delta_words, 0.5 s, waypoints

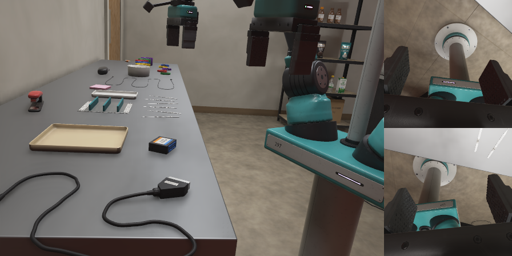R -33 35 970, 0 100 0, -48 0 88, 94. L 145 40 533, 0 100 0, -48 0 88, 94. Camera 1151, 2 29 96, 100 -7 0

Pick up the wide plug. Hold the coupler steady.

R left 2 down 9 near 10 ccw 6 close 10 L left 9 down 9 near 3 tipnear 1 cw 7 tipleft 1 close 23
